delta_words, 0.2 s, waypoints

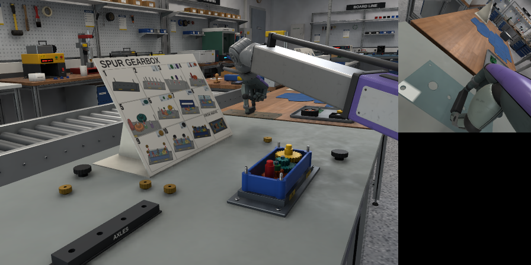R 180 216 1160, 0 100 0, 54 0 84, 21, tips 16 17 122, 14 73 123, 7 32 77, -8 29 70, -16 29 60. Base. Camera 1137, -1 25 97, 100 2 0

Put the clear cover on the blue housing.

R up 4 away 1 tipaway 0 close 15t503531490i506468491m500499497r500499497l500501498 B500500500
